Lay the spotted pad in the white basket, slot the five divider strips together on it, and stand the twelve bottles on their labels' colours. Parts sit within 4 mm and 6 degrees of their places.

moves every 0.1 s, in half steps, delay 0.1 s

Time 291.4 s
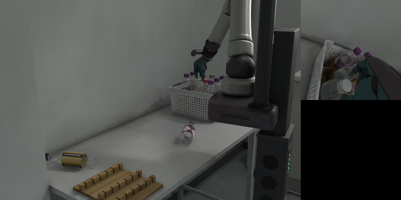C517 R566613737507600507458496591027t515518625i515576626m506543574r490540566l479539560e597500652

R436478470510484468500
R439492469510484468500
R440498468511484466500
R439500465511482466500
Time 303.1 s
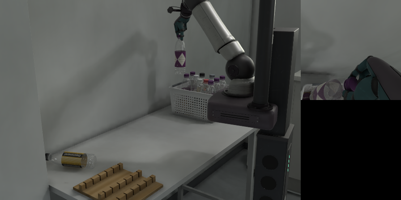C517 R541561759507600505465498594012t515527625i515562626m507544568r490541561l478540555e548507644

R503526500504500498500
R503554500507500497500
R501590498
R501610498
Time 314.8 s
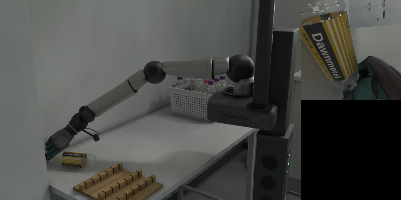C517 R389666601434573517475500403010t515530624i516564625m507544570r490540562l479540556e503580621

Rm500500497r500500497l500500498
hold
Rm500500497r500501497l500501498
hold
R507484500t500507498i501493498m500500497l500501498
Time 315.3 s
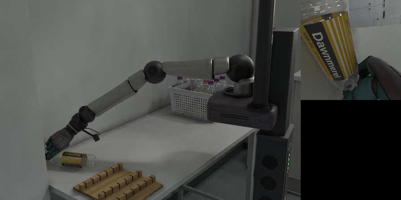C517 R389666601434573517475500403010t515529624i515564625m507544566r491541558l479540553e503580621

R517460497498500496500t500505499i501495499m500501498r499501499
R526430494497500493500t500504499i501496499m499500500r499502500
R536406491496500488500t500503500i500497500m500500502r499501501l500500501e508390510
R544396489495500479500t500502500i500498500m500499503r500500502l500499502e511384498
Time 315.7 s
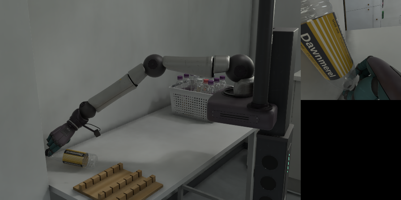C517 R392659600436575516475500403011t515529624i515565625m506545564r490542557l479541552e503573623

R551392490493500471500m500499503r500499503l500499503
R557398489491500464500i500498499m500500503r500499503l501499503
R558406487490502459500t500502499m500500503r500499503
R558410487489502456500i500499500m500500503l501500502
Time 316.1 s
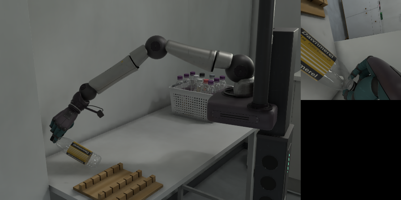C517 R400643598448585513476500403011t515528624i515565625m507544568r490541561l479540555e506553622

R554410489489500456500t500501500r500500502
R550402488489500456500m500500502
R544396489488500458500l500500501
R541390490490500459500t500502500i500497500
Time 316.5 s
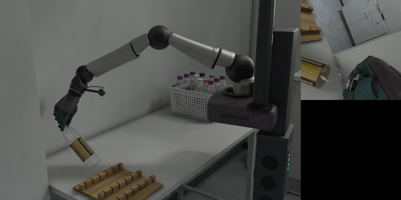C517 R409628596471595508475500403011t515528624i515566626m507543570r490541563l479540557e508543616

R537386492490500461500i500497499
R535392492491500464500m499500501r500500501
R529404493493500468500
R522432496494500477500
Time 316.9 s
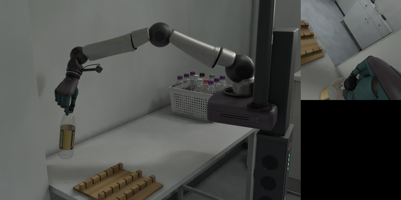C517 R416610594492600502475500403011t515528625i515565625m506543571r490541564l479540557e509540613

R514462498
hold
hold
hold
